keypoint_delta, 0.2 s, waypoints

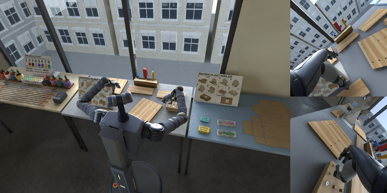R 115 1349 1356, -1 100 2, -96 -2 27, 8, tips 17 30 106, 18 64 108, 6 44 74, -10 40 66, -21 39 59. L -361 1159 1369, 0 100 0, -39 0 -92, 96, tips 15 12 123, 21 -106 124, 4 -106 125, -13 -107 122, -28 -104 102. Base. Camera 2225, -5 67 74, 100 8 0

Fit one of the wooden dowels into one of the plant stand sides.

R500504502502499496502500497t500500500i500500500m500500500r500500499l500500500 L500500500 B500500500
